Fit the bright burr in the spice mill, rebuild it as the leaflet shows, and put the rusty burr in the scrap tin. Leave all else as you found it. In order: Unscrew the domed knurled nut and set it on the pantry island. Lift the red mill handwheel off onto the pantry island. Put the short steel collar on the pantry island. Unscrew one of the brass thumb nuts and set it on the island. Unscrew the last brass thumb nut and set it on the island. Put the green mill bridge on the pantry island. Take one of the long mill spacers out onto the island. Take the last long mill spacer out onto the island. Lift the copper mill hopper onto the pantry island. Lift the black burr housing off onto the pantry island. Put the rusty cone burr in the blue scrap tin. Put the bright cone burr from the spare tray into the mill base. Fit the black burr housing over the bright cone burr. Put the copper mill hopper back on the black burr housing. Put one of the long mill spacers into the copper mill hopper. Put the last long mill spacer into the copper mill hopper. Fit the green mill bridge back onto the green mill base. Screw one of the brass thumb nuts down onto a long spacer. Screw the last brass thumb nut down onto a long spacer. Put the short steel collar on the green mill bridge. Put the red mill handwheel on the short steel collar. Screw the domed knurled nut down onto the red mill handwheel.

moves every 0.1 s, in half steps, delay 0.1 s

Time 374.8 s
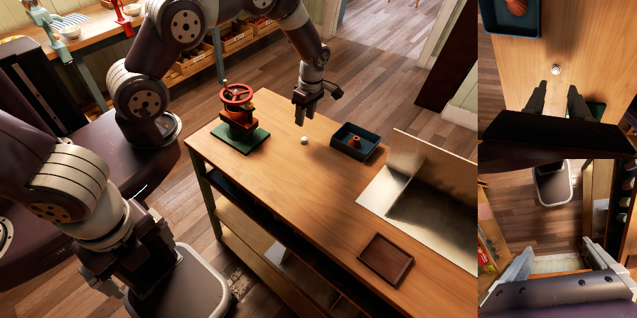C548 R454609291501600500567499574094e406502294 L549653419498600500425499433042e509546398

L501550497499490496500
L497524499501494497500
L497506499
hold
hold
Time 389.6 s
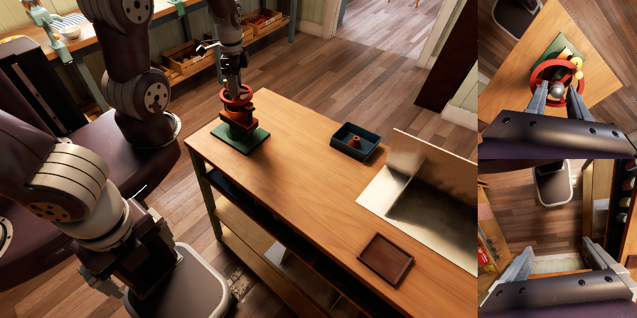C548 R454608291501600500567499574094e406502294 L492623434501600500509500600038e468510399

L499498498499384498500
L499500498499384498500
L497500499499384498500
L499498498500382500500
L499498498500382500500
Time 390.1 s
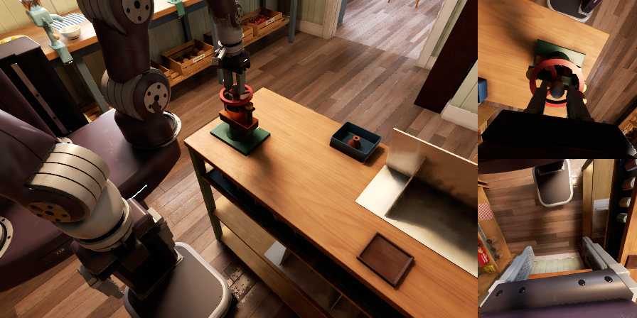C548 R454608291501600500567499574094e406502294 L492623434501600500414500552038e468510399

L499498498501382497500
L499498498501384497500
L499498498499384498500
L499498498499384498500
L499498498500400500462
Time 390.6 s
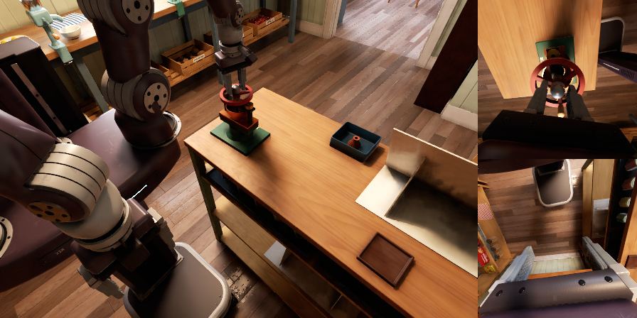C548 R454608291501600500567499574094e406502294 L492623434500600501416500445038e468510399

L499498498500482500500
L498498497500570500500
L499498498500612500500
L499498498500618500500
L499498498503616501500
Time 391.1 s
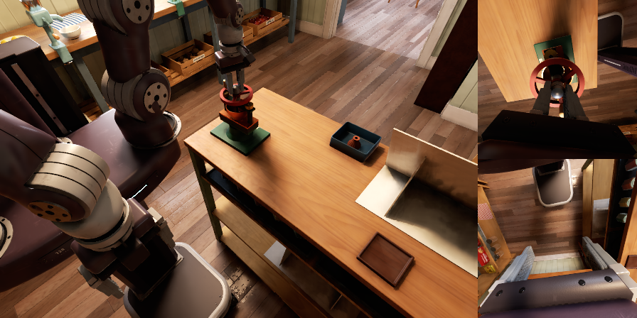C548 R454608291501600500567499574094e406502294 L492623434500600500404500472026e468510399

L499498498503618501500
L499498498501618502500
L499498498501618502500
L499498498501616502500
L499498498501616502500
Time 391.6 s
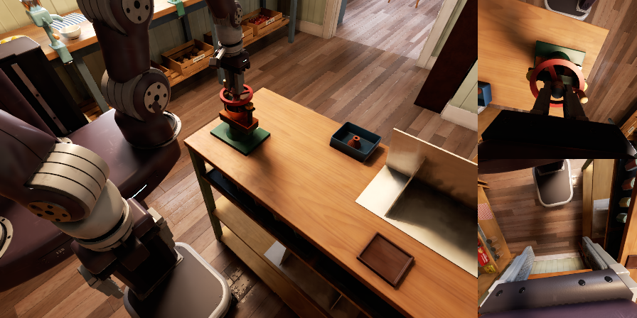C548 R454608291501600500567499574094e406502294 L492623434501600500433501574026e468510399

L497498499501616502500
L497498499502618503500
L497498499504618502500
L497498499503618501500
L497498499502616499500
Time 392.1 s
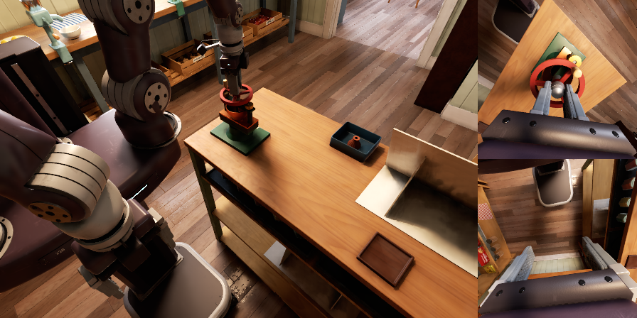C548 R454609291501600500567499574094e406502294 L492623434501600499538500592026e468510399

L497498499502616499500
L497498499503618501500
L497498499503618501500
L498498501500616500500
L498498501500608500500
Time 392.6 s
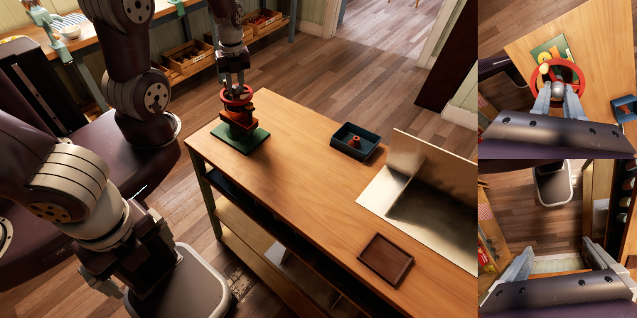C548 R454608291501600500567499574094e406502294 L492623434500600499600500506026e468511399

L498498501502568499500
L498498501502524499500
hold
hold
L500498500502448499515
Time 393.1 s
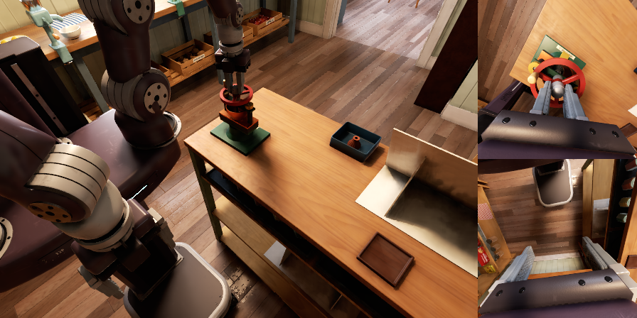C548 R454609291501600500567499574094e406502294 L492623434500600499594500465026e468511400

L500498500502398499512
L497498499500382500500
L498498497499382498500
L498498497499382498500
L499498498500384500500
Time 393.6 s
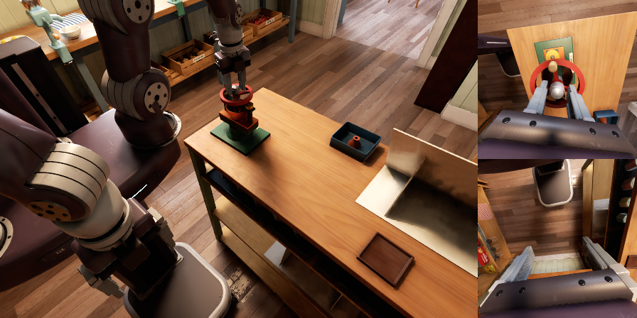C548 R454608291501600500567499574094e406502294 L492623434501600499583500555038e468510399

L499498498500384500500
L499498498499384498500
L499498498499384498500
L499498498500384500500
L499498498500384500500
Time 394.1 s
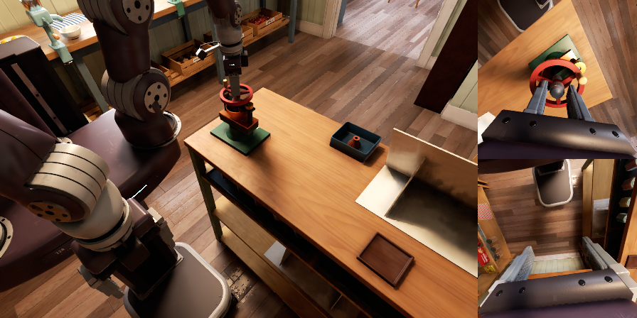C548 R454608291501600500567499574094e406502294 L492623434501600500487500599038e468510399

L499498498499384498500
L499498498499382498500
L499498498499382498500
L499498498500382500500
L499498498500384500500
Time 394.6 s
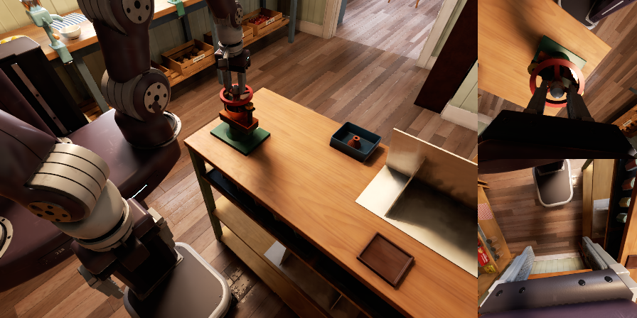C548 R454608291501600500567499574094e406502294 L492623434500600501405500531038e468510399

L499498498501384497500
L499498498501384497500
L499498498499384498500
L499498498500400500462
L499498498500482500500
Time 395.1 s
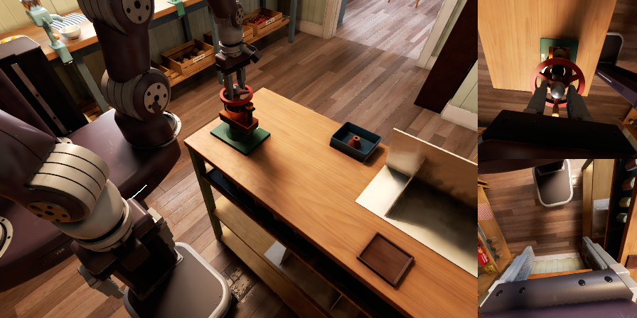C548 R454608291501600500567499574094e406502294 L492623434500600500429500429037e468510399

L499498498500570500500
L499498498500610500500
L499498498500618500500
L499498498501618502500
L499498498503618501500
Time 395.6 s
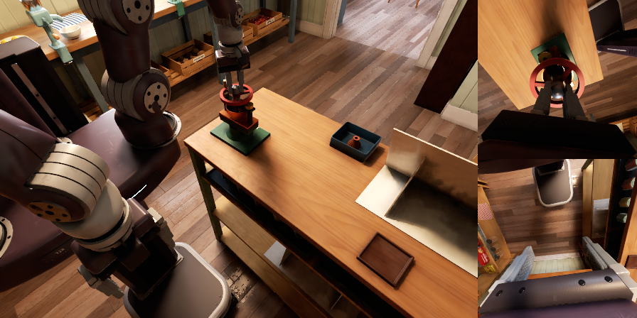C548 R454608291501600500567499574094e406502294 L492623434500600500400500506025e468510399

L499498498501616502500
L499498498501616502500
L499498498501616502500
L499498498501616502500
L499498498503618501500
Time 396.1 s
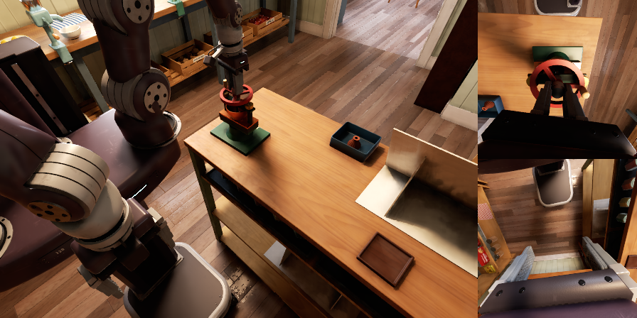C548 R454608291501600500567499574094e406502294 L492623434501600500451501587025e468510399

L497498499503618501500
L497498499503618501500
L497498499503618501500
L497498499503618501500
L497498499503616501500
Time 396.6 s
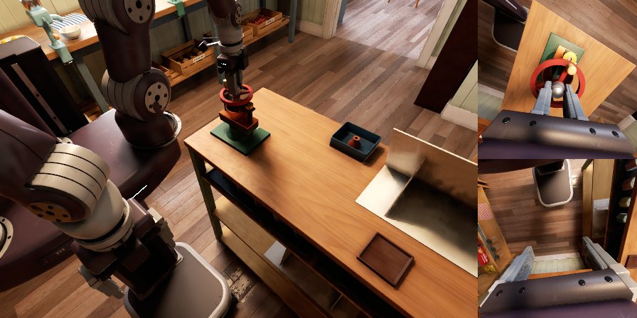C548 R454608291501600500567499574094e406502294 L492623434501600498558501582025e468510400

L497498499503616501500
L497498499504616499500
L497498499504618499500
L497498499502610499500
L499498498500566500500
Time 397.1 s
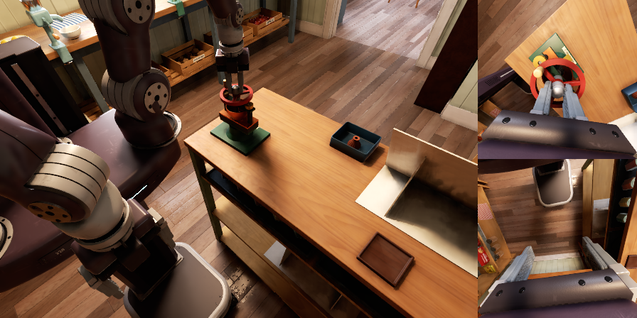C548 R454608291501600500567499574094e406502294 L492624434500600499599500484025e468511399

L499498498500522500500
hold
hold
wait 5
L499498498502450499515
L499500498502400499513
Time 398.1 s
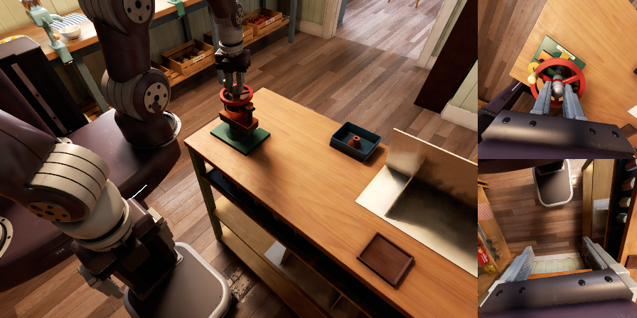C548 R454608291501600500567499574094e406502294 L492624434500600499594500466025e468511400

L499500498499384498500
L499498498499384498500
L499498498500384500500
L499498498500382500500
L499498498499384498500
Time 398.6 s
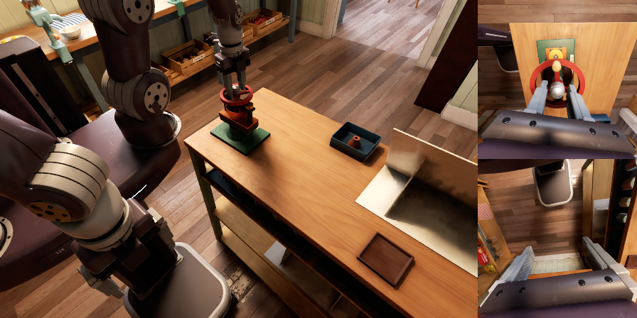C548 R454608291501600500567499574094e406502294 L492624434501600500577500564038e468511399

L499498498499384498500
L499498498499384498500
L499498498499384498500
L499498498500382500500
L499498498500382500500
